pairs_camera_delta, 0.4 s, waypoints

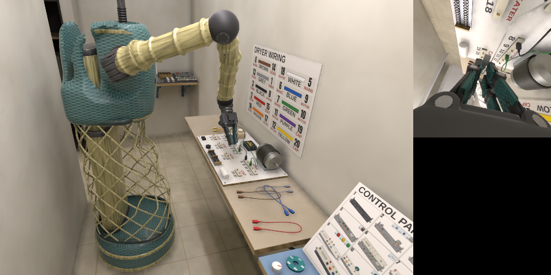R 133 17 1319, 15 95 -28, 97 -8 25, 11. Base. Camera 1589, 3 -89 -45

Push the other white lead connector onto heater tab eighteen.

position x=-9 y=+49 z=+47 rotation rx=-0.5 ry=+0.1 rz=-0.6 grip=-2 | base forward=+0 left=+0 turn_left=+0.0
